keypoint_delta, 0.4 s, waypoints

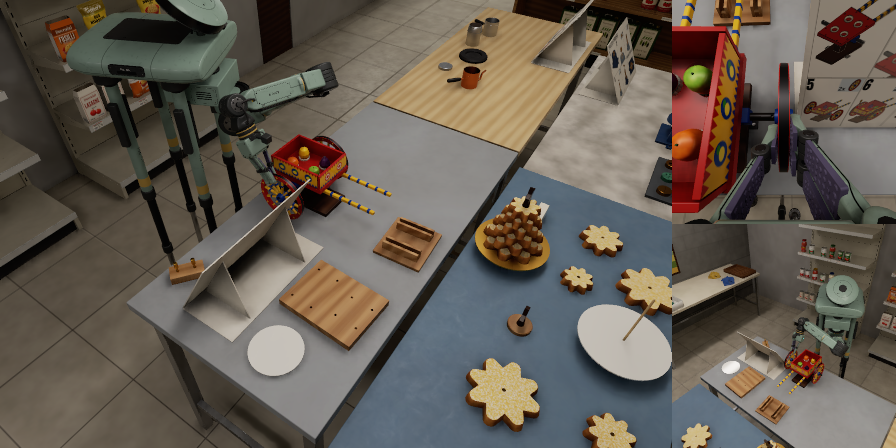R -205 971 1198, 41 86 -29, -57 0 -82, 11. Base. Camera 1140, 0 70 71, 100 0 0

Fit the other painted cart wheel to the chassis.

R508500510493500491506500509 B500500500
